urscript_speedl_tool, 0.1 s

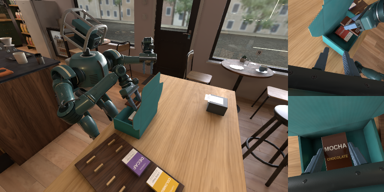R -21 466 592, 48 85 -23, -45 1 -89, 59. L 35 360 792, 1 73 -69, -100 1 0, 35. Base. Camera 593, 2 57 82, 100 -3 0

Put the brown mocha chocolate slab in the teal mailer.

speedl(in_tool([-0.048, -0.003, 0.135, 0.04, -0.08, 0.03]), a=5) # right
rq_move(129) # right
speedl(in_tool([0.000, 0.000, 0.000, 0.00, 0.00, 0.00]), a=5) # left
rq_move(173) # left
set_base([0.000, 0.000, 0.00])
